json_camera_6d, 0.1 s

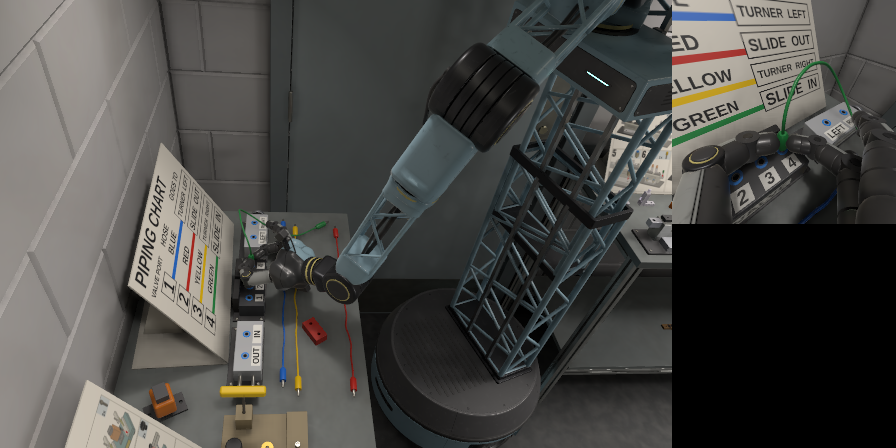R -199 81 1185, -81 -10 58, 53 -56 64, 6, tips 0 -17 158, 30 96 175, 0 12 160, -30 96 175. Camera 955, 9 -72 -68
{"arm": {"position": [-0.199, 0.081, 1.185], "rotation": [-0.259, -0.825, -0.502, 0.528, -0.557, 0.641], "gripper": 0.006, "thumb": [0.000, -0.017, 0.158], "index": [0.030, 0.096, 0.175], "middle": [0.000, 0.012, 0.160], "ring": [-0.030, 0.096, 0.175]}}

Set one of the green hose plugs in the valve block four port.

{"arm": {"position": [-0.199, 0.088, 1.191], "rotation": [-0.261, -0.824, -0.502, 0.528, -0.557, 0.641], "gripper": 0.000, "thumb": [0.000, 0.003, 0.145], "index": [0.030, 0.097, 0.175], "middle": [0.000, -0.019, 0.137], "ring": [-0.030, 0.097, 0.175]}}
